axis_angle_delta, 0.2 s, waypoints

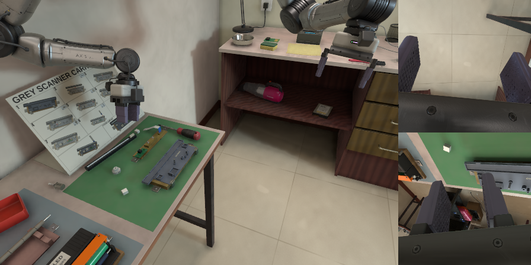R 145 -272 182, 31 -30 -90, -39 83 -41, 38. L 524 195 323, 6 -33 -94, -91 -40 8, 94. Base. Camera 847 -447 621, -68 42 -60, 55 83 -4

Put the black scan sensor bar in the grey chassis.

right position: -3.1 -0.4 -1.6; rotation: -0.44 0.35 0.82 21.2
left position: 0.0 0.0 0.0
base: 0.0 0.0 0.0
